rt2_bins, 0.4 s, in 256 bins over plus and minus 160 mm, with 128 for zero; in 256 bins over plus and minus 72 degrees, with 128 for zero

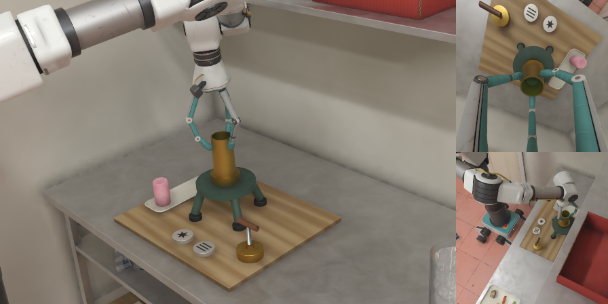R 613 -35 200, 10 1 -100, 2 100 1, 50, tips 0 -29 198, 29 10 199, -29 18 200. Camera -252 -1180 873, 55 71 -44, 77 -64 -8

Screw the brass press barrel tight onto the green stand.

0 119 109 149 126 122 142 145 128 116 129 140 138 128 119 133 128
